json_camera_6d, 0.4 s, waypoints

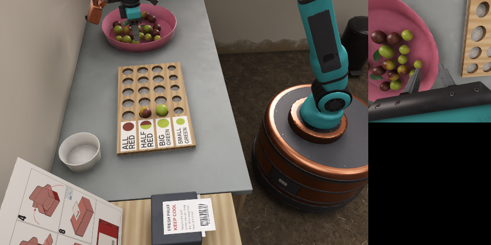R -185 -339 1115, 0 65 76, 26 74 -63, 43. Camera 721, 0 -64 -77
{"arm": {"position": [-0.185, -0.339, 1.115], "rotation": [0.966, -0.198, 0.167, 0.259, 0.735, -0.626], "gripper": 0.043}}

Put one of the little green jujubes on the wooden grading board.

{"arm": {"position": [-0.198, -0.362, 1.148], "rotation": [0.969, -0.192, 0.157, 0.248, 0.743, -0.621], "gripper": 0.043}}
